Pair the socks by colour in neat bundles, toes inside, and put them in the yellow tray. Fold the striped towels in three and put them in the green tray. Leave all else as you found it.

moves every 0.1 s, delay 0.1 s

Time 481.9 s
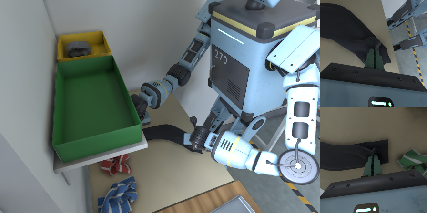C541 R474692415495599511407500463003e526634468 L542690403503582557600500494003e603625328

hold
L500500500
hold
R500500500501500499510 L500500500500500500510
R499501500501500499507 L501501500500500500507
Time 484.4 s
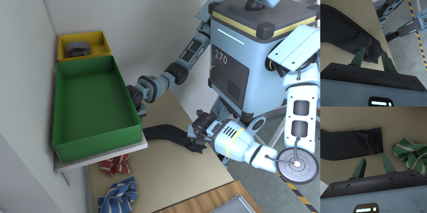C541 R469683423496599511407500463046e523636474 L548685400508593535597501474049e598622327

R491499528 L500501499491508504500
R491499531 L501501500491508504500e487499504
R490498532 L501501499490508504500
R489499533e494506525 L500501499491508504500
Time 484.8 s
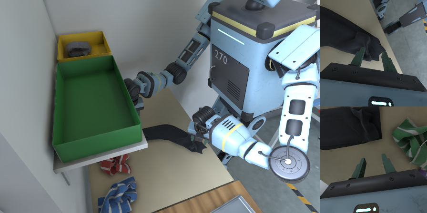C541 R465682435496599510407500463046e522640483 L548685400506598521593503462049e593622329

R488499534499500500500 L500500499492507503500
R488499534 L501500499492507503500
R489499533499500499500 L501501499493506503500
R489499532 L501501500494505503500
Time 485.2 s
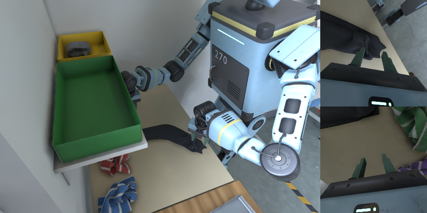C541 R459681450496599509407500463046e519642494 L548685399503600507588501452049e589623331

R490500531 L500500500495504502500
R491500528 L500500500496503501500
R491499525499500500500 L500500500498502501500
R493499521
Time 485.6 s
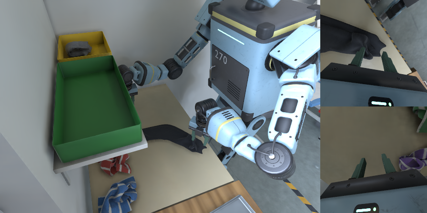C541 R455681463496600509407500463046e518643502 L548685400500600500585500447049e587623332

R494500517
R496500512
R497500508
hold
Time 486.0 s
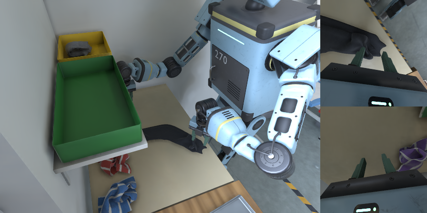C541 R452681470497600508407500463046e518643505 L548685399500600500585500447049e587623332

hold
hold
hold
R500500500 L498502501500500500504
L496503502500500500507
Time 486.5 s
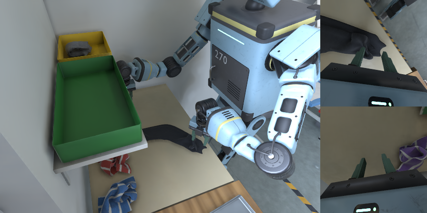C541 R452681470497600508407500463046e518643505 L548686399500600500585500447049e587623332

L495505503
L495506504500500500504
L496507503
L497507502
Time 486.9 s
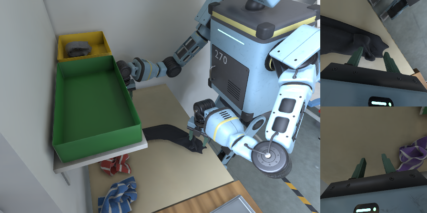C541 R452681470497600508407500463046e518643505 L546688401500600500585500447060e585625334

L498508501
L499509500
L500509500
L501509500
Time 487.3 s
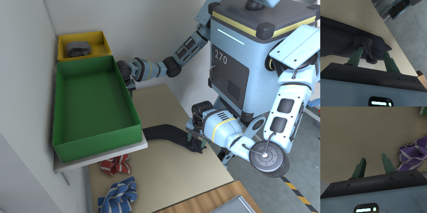C541 R452681470497600508407500463046e518643505 L545692401500600500585500447060e586626335

L501508500
L500506500
hold
hold
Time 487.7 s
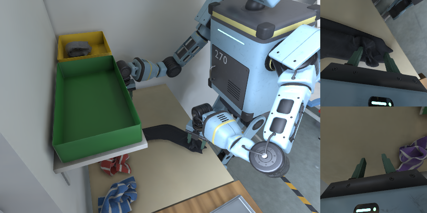C541 R452681470496600508407500463046e518643505 L545694401499600501585501447060e586627335

L499503500
L498503501499500499492
L497503502
L498503501499500499495
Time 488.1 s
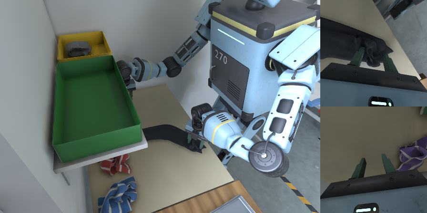C541 R452681470497600508407500463046e518643505 L545694402499600500585501447052e585627336

L498503501
L498503501500500499494
L498503501
L498503501499500499494
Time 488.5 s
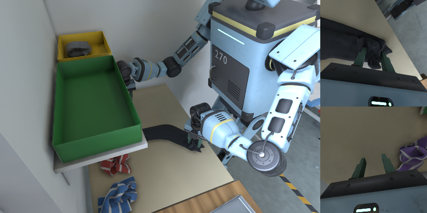C541 R452681470497600508407500463046e518643505 L544694403499600501585501447041e585628337

L497503501
L498503501500500499494
L498503501e495498501
L498503501499500500494e495498502
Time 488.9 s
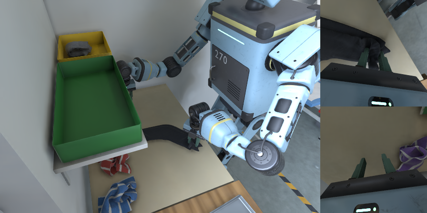C541 R452681470497600508407500463046e518643505 L542694403500600501585501447029e583627337

L497503502
L498503502500500499494
L498503502
L498503501500500499494
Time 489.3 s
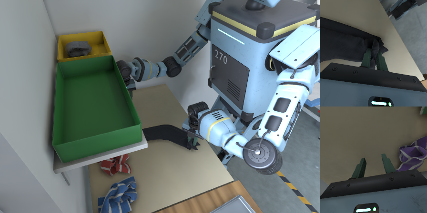C541 R452681470497600508407500463046e518643505 L541694404500600500585500447016e582627338

R500500500 L498503501
L498503501500500500497
L497503502500500500500
L498503501
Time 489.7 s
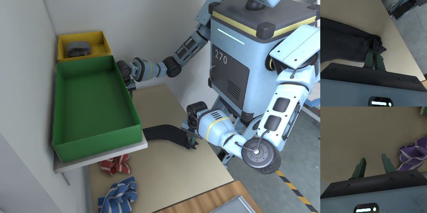C541 R452681470497600508407500463046e518643505 L540694405499600500585501447007e581627339

L498503501
hold
hold
L500503500
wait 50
L499500500500499499500
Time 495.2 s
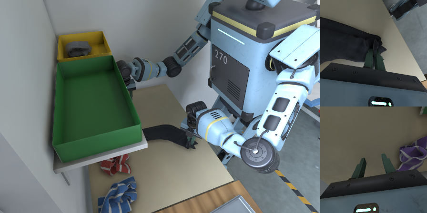C541 R452681470497600508407500463046e518643505 L540694405500600500585500447007e581628339

L498496500499498499500
L497493501499497499500
L496490502500497499500
L495488502500496499500
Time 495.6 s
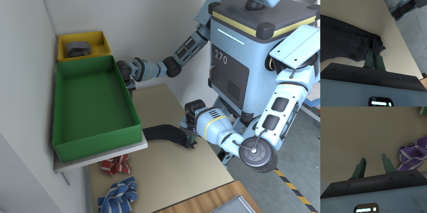C541 R452681470497600508407500463046e518643505 L539691405501600500587499450007e579627340

L494487502499496498500
L492487503499496498500
L490486503500495498500
L489485503500494498500
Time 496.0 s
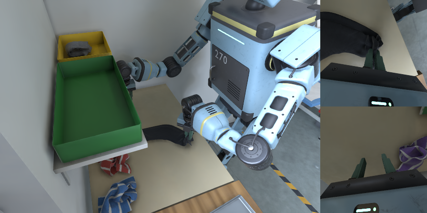C541 R452681470497600508407500463046e518643505 L535685406504600499590496456007e575626341

L487485504499495498495
L485486506499495498500
L484486506499494498500
L482487506499493498500
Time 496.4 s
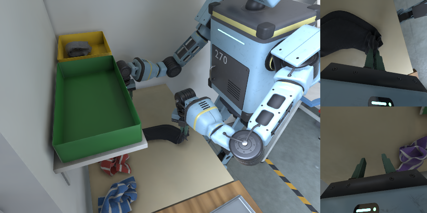C541 R452681470497600508407500463046e518643505 L529678408507600499593493464005e569624345

L480489507500493498500
L479491507500494498500e483493513
L478493508499493498500
L477495508499493497500
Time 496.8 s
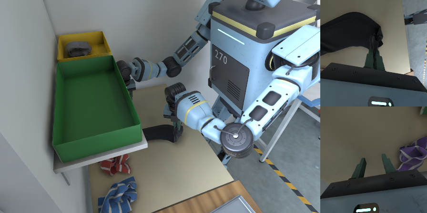C541 R452681470497600508407500463046e518643505 L520674411511599499596489474005e562622351

L477497508499493498500
L477500508499493498500
L478502508499493498500
L479504508500494498500
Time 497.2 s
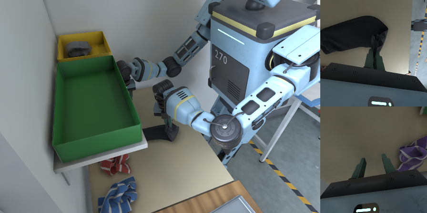C541 R452681470497600508407500463046e518643505 L510673415515599499598485484005e555620359

L480507507500494498500
L481509506499493498500
L482510506499493499500
L484511506499494499500
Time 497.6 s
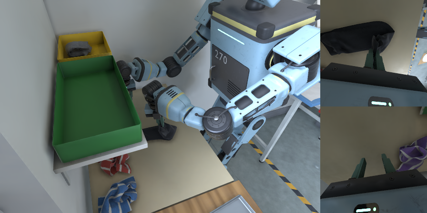C541 R452681470497600508407500463046e518643505 L501677418518598500598482494005e551620368

L486512505499495498500
L488513504500495498500
L490513503500495499500
L492512503499495499500
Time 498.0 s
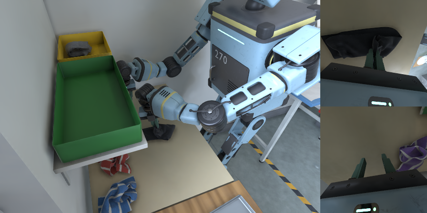C541 R452681470497600508407500463046e518643505 L496683419521598501598479501005e548620376

L493511503499495499500
L495511502500496499500
L496510501500497499500
L497508501500497499500
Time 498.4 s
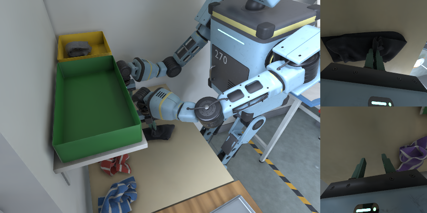C541 R452681470497600508407500463046e518643505 L493687420523597502597477507005e547620381

L498507501500497499500
hold
hold
hold
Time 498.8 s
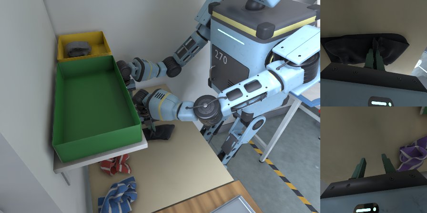C541 R452681470497600508407500463046e518643505 L493689420524597503597476509005e547621383

hold
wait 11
L499500500500500500510
L498500500500500500514
L498500500
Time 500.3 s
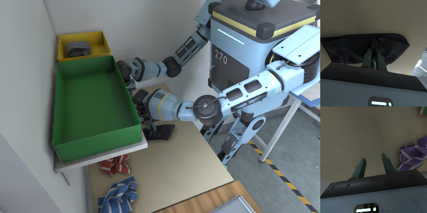C541 R452681470497600508407500463046e518643505 L492689420524597503597476509019e547620383

L498500500499499500509
L498500500
L498499500500500500500
L499495499500501501500
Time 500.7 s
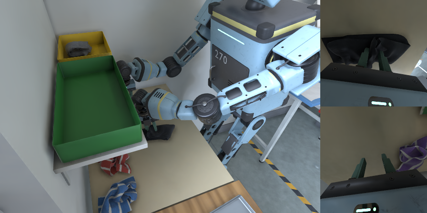C541 R452681470497600508407500463046e518643505 L492689420524597502597476510028e546620385

L500490499500501502500
L499485499500501503500e500495485
L499481499500501505503
L499481499500502506500
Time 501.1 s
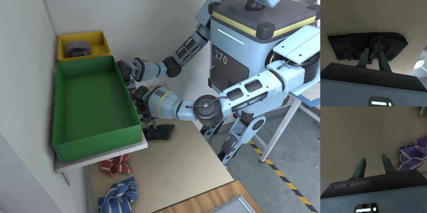C541 R452681470497600508407500463046e518643505 L491683420519598502598481508031e546618378

L499482498500503505500
L501486496500504504500
L503490492500506503500
L506491487500508502500
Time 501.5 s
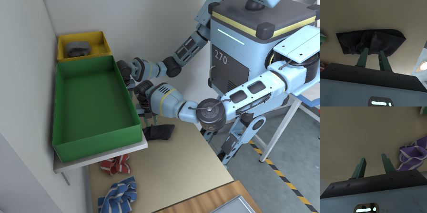C541 R452681470497600508407500463046e518643505 L491676418512599501599488502031e548617372

L508491482501509502504
R501500497 L510492477501510502500
R502500493 L512492473501510503500
R504500487 L513493471501511503500e515495467
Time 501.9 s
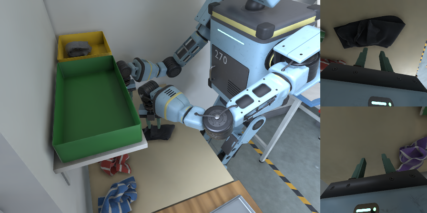C541 R452681469497600508407500463046e518643504 L496672408508600500599492487035e553617360

R506500482499500500500 L513494470501511503503
R507501478 L513494471500511503500
R509502474499500499500 L513495472500511503500
R510500471e500498484 L512495474501511503500
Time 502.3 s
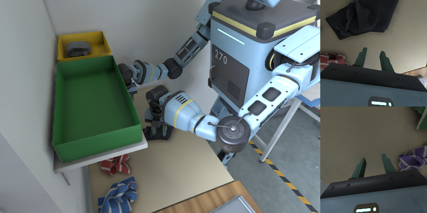C541 R456682460497600507407500463046e519643499 L502670395502600499595498470038e561615346

R510500469 L511496476501511502500
R510501468499500500500 L510497478499512502500
R510501467498500499503 L509497478497512503503
R510501468 L509497478497513503500
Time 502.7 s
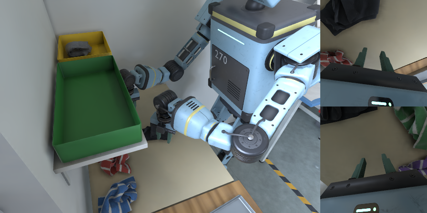C541 R461682446498600505407500463049e520642490 L507668385498600498588501453041e569613337

R510501470499500500500 L510497478497514503500
R509501473499500500500 L510497478496514504500e516490482
R508501476 L509497478496514504500e517489482
R507502478499500499500 L509498478496514504500
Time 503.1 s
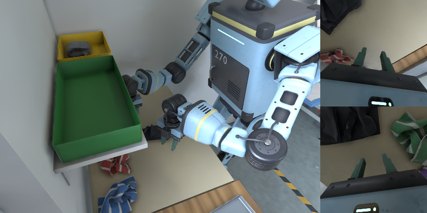C541 R465682433498600504407500463049e522640482 L511667375491599493576502435041e576609330

R506502478498500499500 L509498478496514504500
R506502478 L508498480496514504500
R506502479499500500500 L508498481496514504500
R507503480499500500500 L507498483497512503500
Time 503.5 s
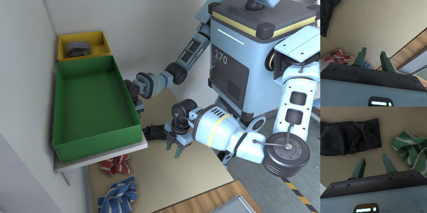C541 R468683424499600502407500463049e523637476 L515666366483598490560502420041e585606324

R506503481499500500500 L506498485497511503500
R505502482498500500500 L505498488498509502500
R504502486 L504499490498507502500
R503502490 L503499493498505501500
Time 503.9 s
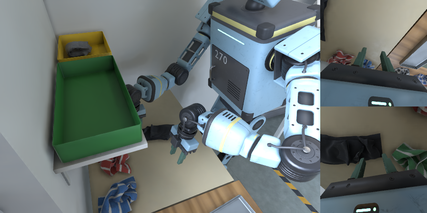C541 R471684416500600500407500463049e524635472 L517665360478597488548500412041e592604320

R502501494 L502500496499504501500
R501501497
hold
hold
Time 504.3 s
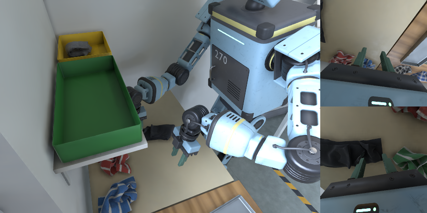C541 R471685415500600500407500463049e524634470 L518665359477597488545500411041e593603320

R499502499500500500497
R499504499
R499506499
R499508499500500500494
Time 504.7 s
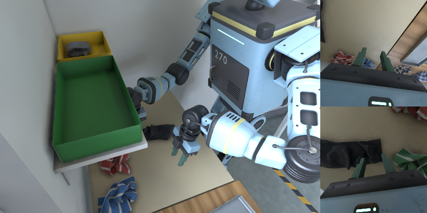C541 R471687414500600500407500463046e524634470 L518665359477597488545500411041e593603320

R500509499
R500509499
R500510500
R500510500
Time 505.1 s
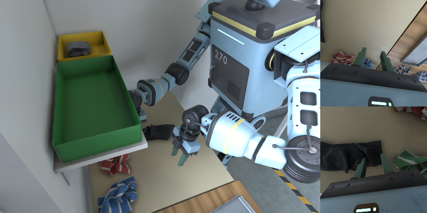C541 R471691414500600500407500463040e524633469 L518665359477597488545500411041e593603320

R500510500
R500510500
R500508500
R500506500
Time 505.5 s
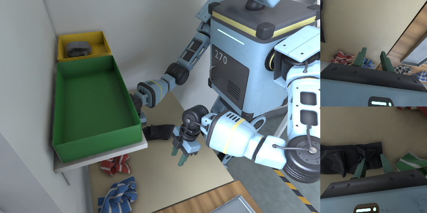C541 R471694414500600500407500463040e524633469 L518665359477597488545500411041e593603320

hold
L500500500
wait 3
R501504500
R502504501500500500495
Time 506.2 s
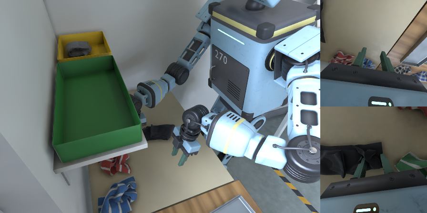C541 R471695414500600500407500463040e524633469 L518665360477597488545500411041e593603320

R503504501
R503504502500500500490
R503504502
R503504502500500500494
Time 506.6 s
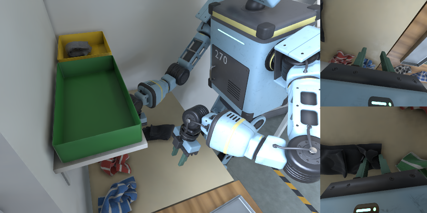C541 R472695414500600500407500463030e524634470 L518665359477597488545500411041e593603320

R503504502
R502504502500500500496
R503504502
R503504502500500500494
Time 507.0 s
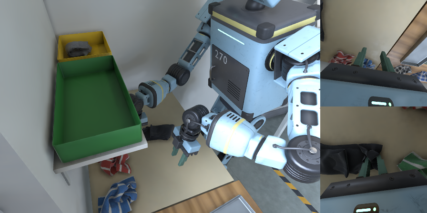C541 R473695414500600500407500463020e525635470 L518665359477597488545500411041e593603320

R503504502
R503504502500500500496
R503504502
R503504502501501500496
